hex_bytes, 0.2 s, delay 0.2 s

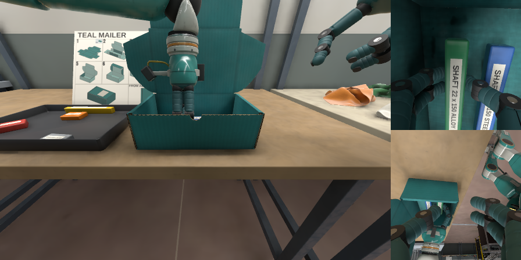R 243 -6 253, -56 82 -12, 22 0 -98, 40, tips 0 -29 146, 12 28 146, -12 28 147. L -23 138 277, 1 99 -12, 0 12 99, 20, tips 0 18 145, 12 -19 146, -12 -19 146. Base. Head 0 28. Camera 965, 0 47 88, 100 0 0

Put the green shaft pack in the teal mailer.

800800800800800800ADD800800800800800800800800800800800800800800800C8A8008138008007EE8028007EE803800800800800800
